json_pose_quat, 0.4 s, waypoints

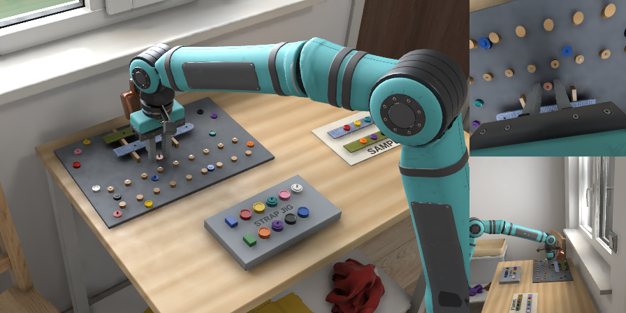R 831 12 21, 0 0 -100, 30 95 0, 25. Base. Camera 91 809 923, 43 -64 -64, -81 -59 4
{"arm": {"position": [0.831, 0.012, 0.021], "rotation": [0.000, -0.151, -0.989, -0.001], "gripper": 0.025}, "base": [0.000, 0.000, 0.000]}

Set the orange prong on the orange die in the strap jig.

{"arm": {"position": [0.832, 0.012, 0.023], "rotation": [-0.003, -0.155, -0.988, -0.001], "gripper": 0.000}}
